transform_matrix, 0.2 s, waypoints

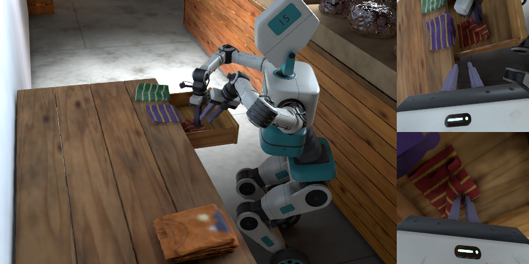R 432 -131 697, 0 0 -100, -30 -96 0, 14. L 387 110 870, 47 -25 -85, -86 -35 -37, 31. Base. Camera 375 1807 1864, 2 -85 -53, -100 -6 6
right matrix: 0.955 -0.295 -0.001 0.432 -0.295 -0.955 0.003 -0.131 -0.002 -0.003 -1.000 0.697; gripper: 0.014
left matrix: 0.201 -0.860 0.469 0.387 -0.904 -0.347 -0.250 0.110 0.378 -0.374 -0.847 0.870; gripper: 0.031
base: 0.000 0.000 0.000

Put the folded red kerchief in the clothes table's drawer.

right matrix: 0.956 -0.295 0.000 0.432 -0.295 -0.956 0.004 -0.131 -0.001 -0.004 -1.000 0.697; gripper: 0.003
left matrix: 0.204 -0.861 0.466 0.388 -0.906 -0.346 -0.243 0.110 0.370 -0.373 -0.851 0.870
